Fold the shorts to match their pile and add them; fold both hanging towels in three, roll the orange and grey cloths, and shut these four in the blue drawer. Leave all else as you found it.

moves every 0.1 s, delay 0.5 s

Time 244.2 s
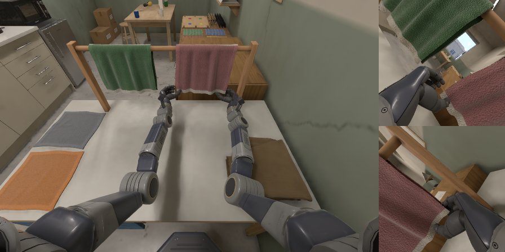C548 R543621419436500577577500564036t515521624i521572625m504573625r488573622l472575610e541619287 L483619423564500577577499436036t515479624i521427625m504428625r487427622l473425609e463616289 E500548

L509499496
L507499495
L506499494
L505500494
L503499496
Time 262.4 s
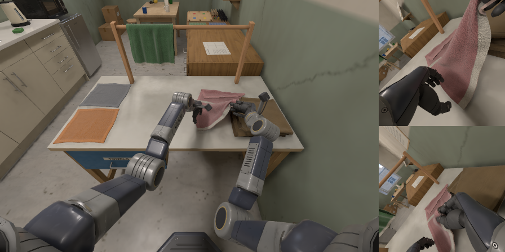C548 R551614384436529571577524559000t515542624i522553626m503549626r488547622l472549609e532628268 L512646395506600502462504407054t515488624i521419626m504419625r488419621l472416609e469603299 E500548

hold
hold
hold
L502502497500496500500
L504505494500491500500
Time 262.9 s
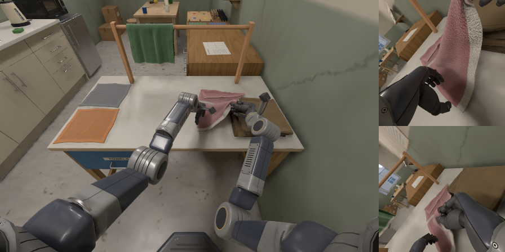C548 R552614384436529571577524559000t515542624i522553626m503549626r488547622l472549609e532628268 L514649395501600502458502409054t515488624i521419626m504419625r488419621l472416609e470601300 E500548

L506508492500488500500
L506508492500487500500
L506507493500488500500
L504507494500490500500
L502504495500494500500
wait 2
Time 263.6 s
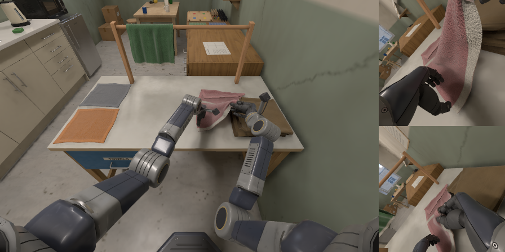C548 R552614384436529571577524559000t515542624i522553626m503549626r488547622l472549609e532628268 L516652394501600501470501404054t515488624i521419626m504419625r488419621l472416609e472603298 E500548

L499499499
hold
L499501499
L499503499
L499504499
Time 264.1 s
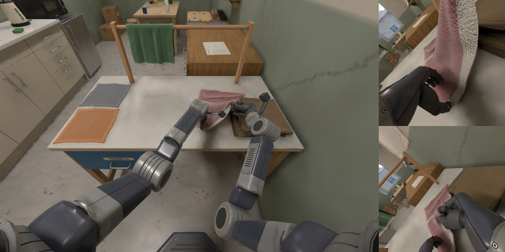C548 R552614384436529571577524559000t515542624i522553626m503549626r488547622l472549609e532628268 L518654392500600501482501402054t515488624i521419626m504419625r488419621l472416609e473604297 E500548

L499503499
L499504499
L499506499t500499501
L499506498
hold
Lt501497500
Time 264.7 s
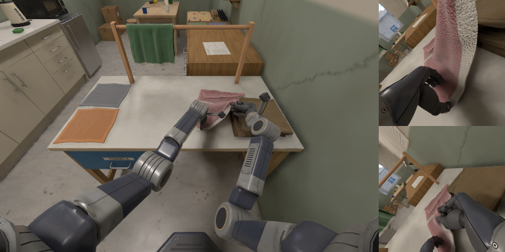C548 R552614384436529571577524559000t515542624i522553626m503549626r488547622l472549609e532628268 L518656392500600502482502402054t515488624i521419626m504419625r488419621l472416609e473603297 E500548

hold
R500499499
Lt501497500i500500499m499499501
Lt502496500
hold
hold
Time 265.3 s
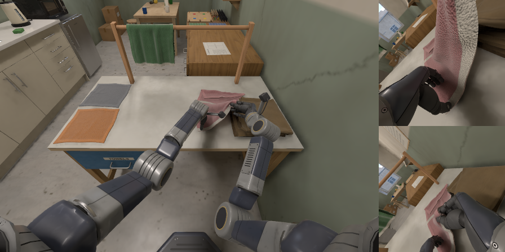C548 R552614384436529571577524559000t515542624i522553626m503549626r488547622l472549609e532628269 L518656393501600502482502402054t514488624i521419625m504419625r488419621l472416609e474603298 E500548

Lt501494500i500504500m500504500r500504500l500506500
Li500505501m500505500r500505500l500507500
Li500505501l500507500
Li500504501m500505500r500505500l500507500
Lt501495500i500505500m500505500r500505500l500506500
Li500506500m500505500l500506500
Lt500495500i500506500m500505500r500504500l500505500
Lt500495500i500506500m500505500r500504500l500505500
Lt500494500i500506500m500505500r500504500l500505500
Lt501494500i500507500m500505500r500504500l500505500
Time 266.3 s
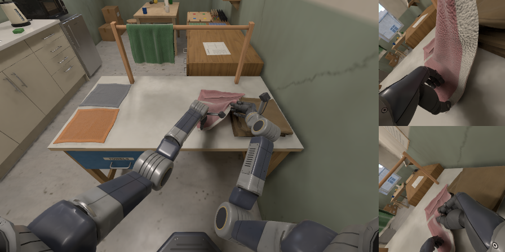C548 R552614384436529571577524559000t515542624i522553626m503549626r488547622l472549609e532628268 L518656393501600502482502402046t515486624i521424626m504425625r488425621l472426609e474603298 E500548

Lt501494500i500507500m500505500r500504500l500505500
Lt501493500i500507500m500505500r500504500l500504500
Lt501493500i500508499m500505500r500504500l500504500
Lt501493500i500508499m500505500r500504500l500504500
Lt500493499i500507499m500505500r500504500l500504500
